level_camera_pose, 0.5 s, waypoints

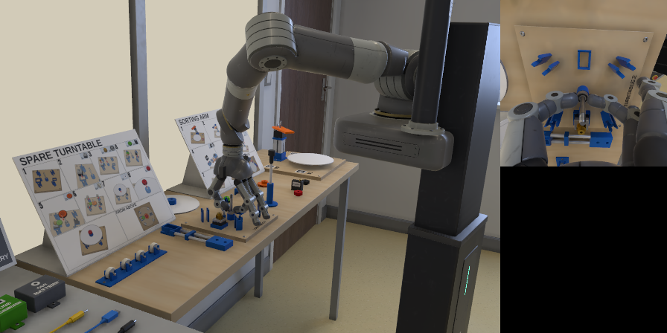R -40 517 1369, 1 100 -1, 88 -1 -47, 14, tips 0 -21 158, 30 100 174, 0 16 160, -30 100 174. Base. Camera 1356, 1 27 96, 100 -3 0
R490629592501600499588499453014t500500500i500500500m500500500r500500500 B500500500

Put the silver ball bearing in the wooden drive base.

R490629593501600500588499453024t500496500i500508495m500506500r500507496
